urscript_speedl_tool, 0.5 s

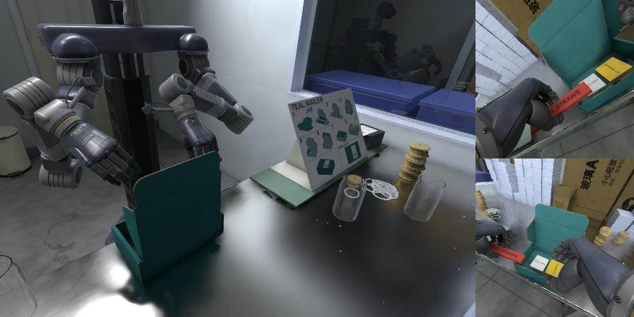R -247 329 527, 40 86 31, 74 -10 -67, 42, tips 15 18 124, 21 75 125, 4 75 125, -13 76 121, -28 78 109. L -98 391 649, 7 99 -8, -66 11 74, 23, tips 15 -26 125, 22 -65 126, 4 -64 126, -12 -63 122, -27 -60 109. Base. Camera 1275, 2 49 87, 100 -5 0

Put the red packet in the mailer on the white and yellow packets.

speedl(in_tool([0.000, 0.001, 0.000, 0.00, 0.00, 0.00]), a=5) # right
rq_move(143) # right
set_thumb([0.000, 0.000, 0.000]) # right
set_index([0.000, 0.000, 0.000]) # right
set_middle([0.000, 0.000, 0.000]) # right
set_ring([0.000, 0.000, 0.000]) # right
set_little([0.000, 0.000, 0.000]) # right
speedl(in_tool([0.001, 0.000, 0.000, 0.00, 0.00, 0.00]), a=5) # left
rq_move(233) # left
set_thumb([0.000, 0.000, 0.000]) # left
set_index([0.000, 0.000, 0.000]) # left
set_middle([0.000, 0.000, 0.000]) # left
set_ring([0.000, 0.000, 0.000]) # left
set_little([0.000, 0.000, 0.000]) # left
set_base([0.002, -0.250, 0.007])
